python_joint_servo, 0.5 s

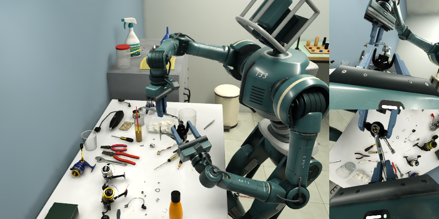R joints 106 10 -91 75 -72 95 -65, 482 3 1043, -4 4 -100, 76 64 -1, 12. L joints 5 18 -9 108 -53 56 -76, 425 71 1009, 22 -88 43, -97 -20 9, 56. Torso joints 353. Base. Camera 691 967 1609, -19 -85 -49, -97 23 -2
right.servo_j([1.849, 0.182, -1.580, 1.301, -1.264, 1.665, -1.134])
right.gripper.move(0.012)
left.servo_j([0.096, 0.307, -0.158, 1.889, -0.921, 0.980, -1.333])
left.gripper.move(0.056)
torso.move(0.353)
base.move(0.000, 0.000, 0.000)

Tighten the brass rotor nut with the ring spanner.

right.servo_j([1.833, 0.192, -1.592, 1.327, -1.276, 1.645, -1.096])
right.gripper.move(0.000)
left.servo_j([0.095, 0.306, -0.158, 1.889, -0.921, 0.980, -1.334])
left.gripper.move(0.046)
